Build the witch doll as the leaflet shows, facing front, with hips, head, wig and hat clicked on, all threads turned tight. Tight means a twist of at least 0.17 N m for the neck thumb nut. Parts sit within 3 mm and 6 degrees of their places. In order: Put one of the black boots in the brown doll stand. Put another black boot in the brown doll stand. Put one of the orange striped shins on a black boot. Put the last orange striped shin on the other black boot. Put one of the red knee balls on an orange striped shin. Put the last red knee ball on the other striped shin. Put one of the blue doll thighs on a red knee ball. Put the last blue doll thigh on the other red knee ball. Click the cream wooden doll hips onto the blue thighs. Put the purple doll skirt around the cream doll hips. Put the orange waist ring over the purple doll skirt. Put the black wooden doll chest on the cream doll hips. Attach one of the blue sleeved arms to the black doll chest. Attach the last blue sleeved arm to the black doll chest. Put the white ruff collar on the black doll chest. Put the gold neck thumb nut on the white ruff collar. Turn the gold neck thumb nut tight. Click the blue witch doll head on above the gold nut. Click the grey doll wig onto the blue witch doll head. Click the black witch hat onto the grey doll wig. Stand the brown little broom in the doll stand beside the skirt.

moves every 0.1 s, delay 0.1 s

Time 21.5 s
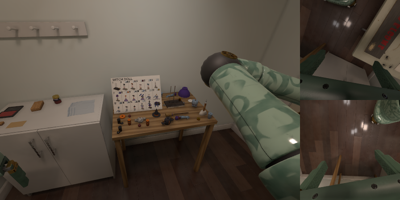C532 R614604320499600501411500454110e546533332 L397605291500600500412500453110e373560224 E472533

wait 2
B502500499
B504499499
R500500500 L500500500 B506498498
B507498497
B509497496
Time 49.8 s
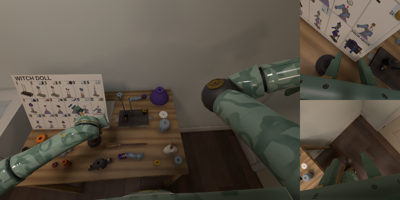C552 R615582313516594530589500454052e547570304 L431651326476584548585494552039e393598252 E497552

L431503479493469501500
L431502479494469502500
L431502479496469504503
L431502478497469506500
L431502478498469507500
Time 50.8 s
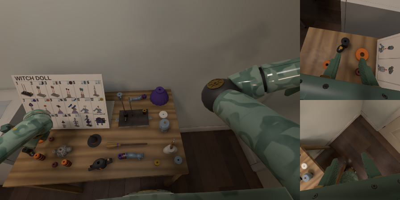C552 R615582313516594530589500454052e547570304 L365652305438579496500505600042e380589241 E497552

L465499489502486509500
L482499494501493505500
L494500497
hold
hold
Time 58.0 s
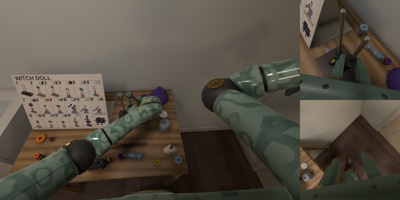C552 R615581313516594530589500454052e547570305 L472650350448570548568501573023e449601275 E497552

L500532500
L501527500
L500515500
L500504500500501499510
L500500500500501499505
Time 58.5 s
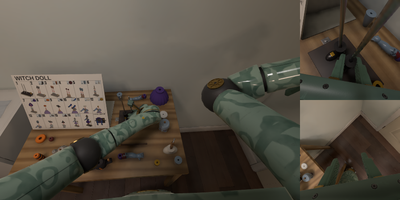C552 R615581313516594530589500454052e547570304 L472665350448570548568500573023e454599276 E497552

L500500500500500500500
hold
hold
hold
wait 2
L501486499
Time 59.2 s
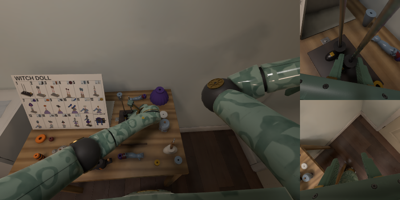C552 R615581313516594530589500454052e547570304 L472665350448571548568500573028e453599276 E497552

L504473495e489503498
L516468483
L524471470500501500500
L508478461498504499500
L479487458495506498504
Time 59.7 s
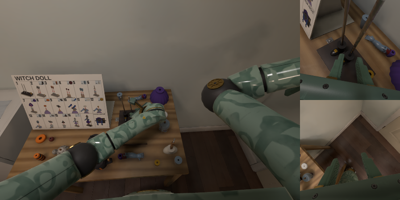C552 R615582313516594530589500454052e547570304 L478654344449571549569500572028e451603272 E497552

L457495459494508498500
L449500462494510498500
L447501464494511498500
L447501464495510498504e430494470
L447501464495510498500
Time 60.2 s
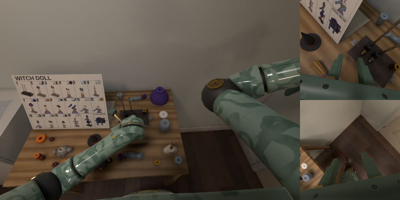C552 R615582313516594530589500454052e547570304 L459650324460578549580503560032e424612254 E497552

L446502463495511498503
L446502463495511497500
L447501463495511497500
L447501463495511498500
L447501464496511498504
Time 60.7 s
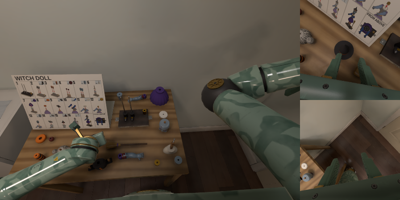C552 R615582313516594530589500454052e547570304 L435650308473582550589503545039e387596239 E497552

L449501465497511497500
L453500467497510497500
L463500474498508498500
L474500481499506499500
L486500490499503499500
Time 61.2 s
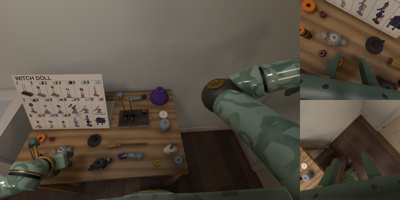C552 R615581313516594530589500454052e547570305 L409650290486586549596501527043e365564229 E497552

hold
hold
hold
L500510500
L500520501
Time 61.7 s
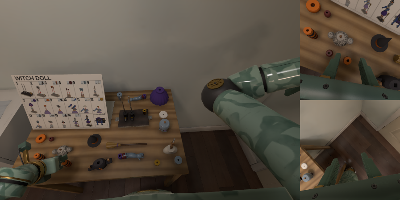C552 R615582313516594530589500454052e547570304 L404650287489587548597500523043e363558228 E497552

L500525501
L500525500
L501523499
L501519500
L500510500
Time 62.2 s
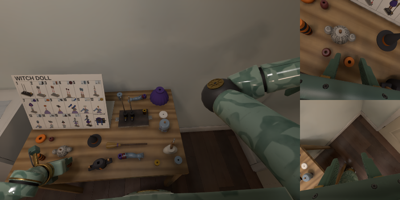C552 R615582313516594530589500454052e547570304 L404661287489587548597500523043e366568227 E497552

L499503500
hold
hold
L501499500500500500460
L501499500500500500460
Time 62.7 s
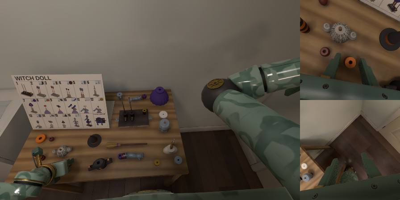C552 R615581313516594530589500454052e547570304 L403665287489587548597500523043e367570227 E497552

L500500500500500500465
L500500500
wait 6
L501486501
L505471505500501500500
L518463517500503500500
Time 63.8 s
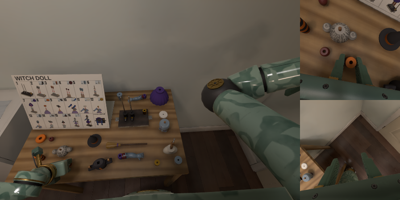C552 R615582313516594530589500454052e547570304 L404665287489587548597500523025e367569227 E497552

L532463530500505500500
L541465539501507500500
L544466542501508500500
L545467542500508500500
L545467542500508500500
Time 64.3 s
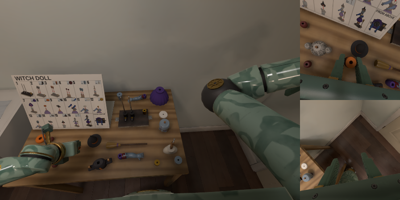C552 R615582313516594530589500454052e547570304 L420645302493587549599500514025e369573235 E497552

L545468542501508500500
L545468542501508500500
L545468541501508500500
L545468541500507500500
L544469540500507500500
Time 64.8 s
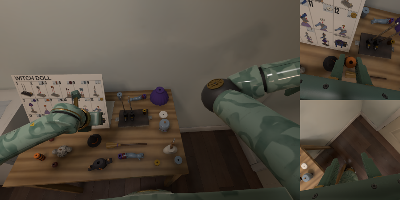C552 R615581313516594530589500454052e547570304 L444628325500587550600500500025e384586258 E497552

L541470538501507500500
L533476530501506500500
L523482521501504500500
L512490511
hold
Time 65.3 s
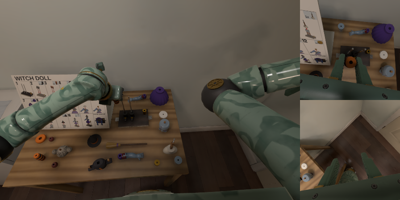C552 R615582313516594530589500454052e547570304 L463615342505587550599500489025e400585278 E497552

hold
hold
hold
L501501509499500499500
L502503518499500498500
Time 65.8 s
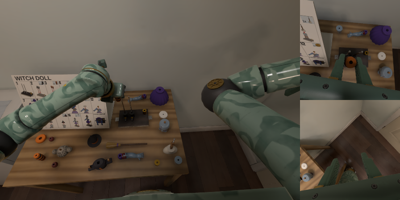C552 R615582313516594530589500454052e547570304 L464614343505586550599500489025e402585279 E497552

L502504519499500497500
L501505514
L501506507
L501506502
L500507500
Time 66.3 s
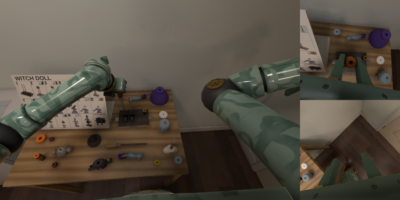C552 R615582313516594530589500454052e547570304 L465617351508587549599497489025e404585281 E497552

L500507499
hold
hold
hold
hold
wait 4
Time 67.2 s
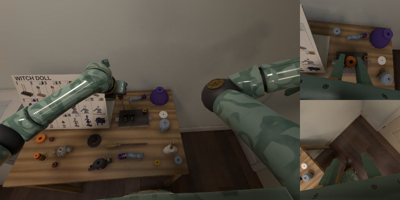C552 R615582313516594530589500454052e547570304 L465619351508587549599497489025e405586280 E497552

L501510499
L501522499
L501532499
L501535499
L501536500
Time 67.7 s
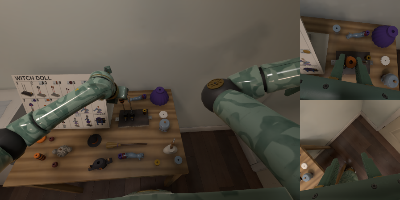C552 R615581313516594530589500454052e547570305 L465629351508587549599497489025e405588279 E497552

L501536500
L501536500
L501535500
L501532500
L501526499
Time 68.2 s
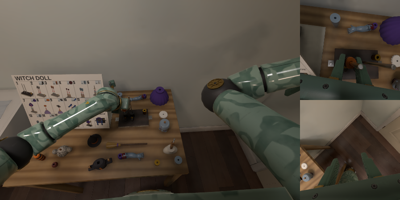C552 R615581313516594530589500454052e547570304 L465648351508587548599497489023e408594275 E497552

L501515499
L501505499500500500515
hold
hold
hold
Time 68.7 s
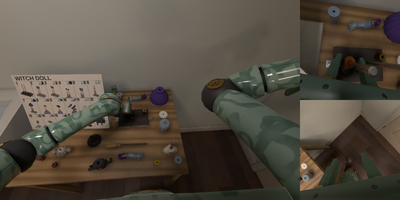C552 R615582313516594530589500454052e547570304 L465653350508587548599497489038e410595274 E497552

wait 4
L499500500
hold
hold
hold
L499492490e494503492
L497484478
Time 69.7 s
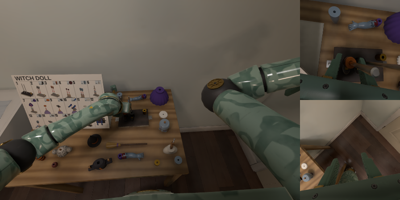C552 R615582313516594530589500454052e547570304 L465653350508587549599497489038e409595274 E497552

L492476465500498499500
L485474459499495499500
L468484460496488499500
L451496466493481499500
L441504470492476499500
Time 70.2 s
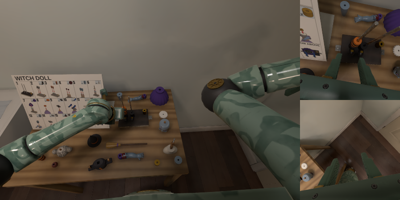C552 R615582313516594530589500454052e547570304 L457643334505588548600496497038e398595264 E497552

L439506471493474500503
L439507471494473501500
L439506472495473501500
L438506472497473502500
L438506472498473502500
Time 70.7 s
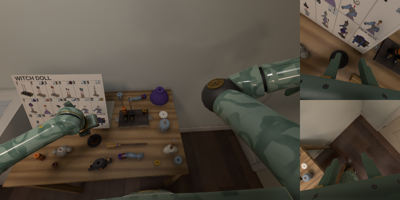C552 R615582313516594530589500454052e547570304 L427646319487592536591497541041e382588250 E497552

L439506471498473503500
L439506471499474503500
L439505472501474504503
L440505472502474505500
L443505473502475506500
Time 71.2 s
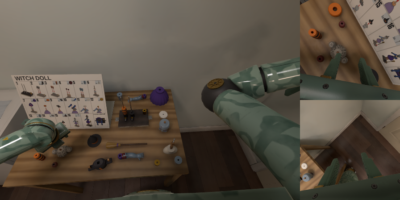C552 R615582313516594530589500454052e547570304 L398648306470592526566501575041e370576237 E497552

L447504475502478506500
L457503480503482505500
L470502485502487503500
L485501492501493502500
hold
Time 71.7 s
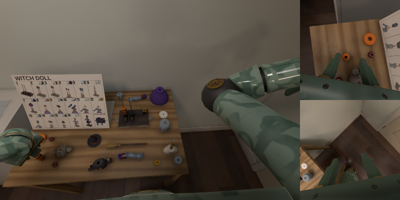C552 R615581313516594530589500454052e547570304 L370650293453587515530500595044e366566231 E497552

hold
hold
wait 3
L501500500
hold
hold
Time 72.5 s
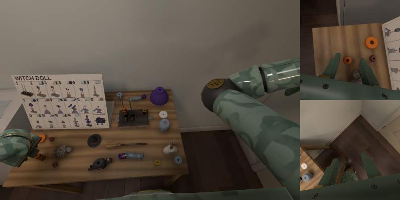C552 R615581313516594530589500454052e547570304 L369650293452587514528500596044e366566231 E497552

hold
L499509500
L499519500
L499524499
L499524500
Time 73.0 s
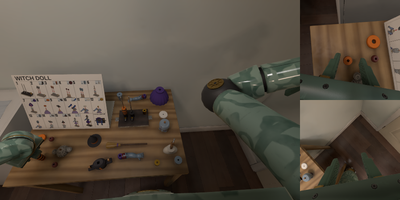C552 R615582313516594530589500454052e547570304 L369654293452587514528500596044e367568231 E497552

L499522500
L500519500
L500511499
hold
L500499500
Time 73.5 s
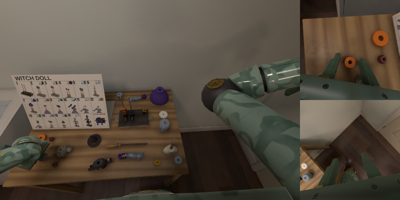C552 R615581313516594530589500454052e547570304 L368665293452587514528500596044e370576232 E497552

L500499500500500500460
L500499500500500500460
L500500500500500500467
hold
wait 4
L502485500
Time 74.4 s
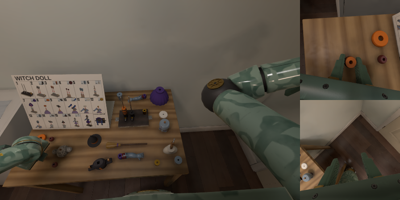C552 R615581313516594530589500454052e547570304 L368665293452587514528500596024e370576232 E497552

L507471502
L523464508
L541463515
L552465520
L556467522e520533521
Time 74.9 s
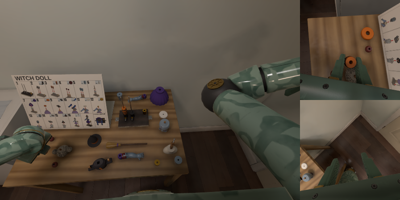C552 R615581313516594530589500454052e547570304 L380649297452587514528500596024e369573234 E497552

L558468523
L558468522
L559468522e533525543
L559469523500501500500e527503558
L558469523e521480569
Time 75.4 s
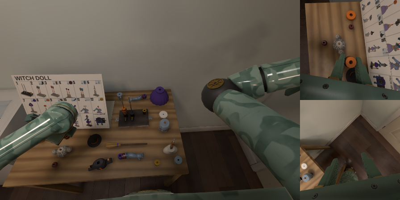C552 R615581313516594530589500454052e547570304 L411633308452587514528500596024e382589249 E497552

L556470521e521462574
L556470521e527450574
L556472523e537446569
L557476527499499500500e546450559
L558481531e554457548
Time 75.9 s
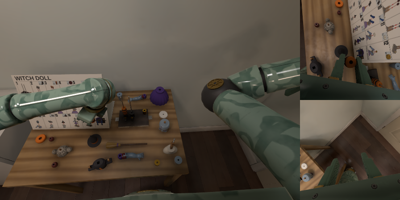C552 R615581313516594530589500454052e547570304 L440619320452587514529500596024e396570286 E497552

L558487536500500500500e559470536
L557492540
L555496540
L552499539
L542500532
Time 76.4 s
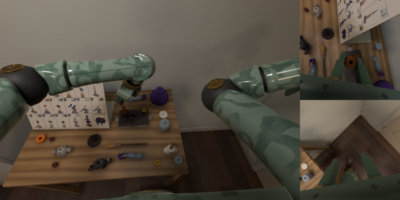C552 R615581313516594530589500454052e547570304 L469614340451586513528502596024e428558303 E497552

L530500523502501499500
L516500513
L506500504
hold
hold
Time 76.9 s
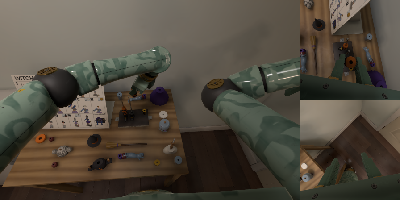C552 R615581313516594530589500454052e547570304 L480614348452586514529500596024e445560303 E497552

hold
hold
L491501503501500500500
L482503505503500499500
L481504505503500499500
L486505503503500500500
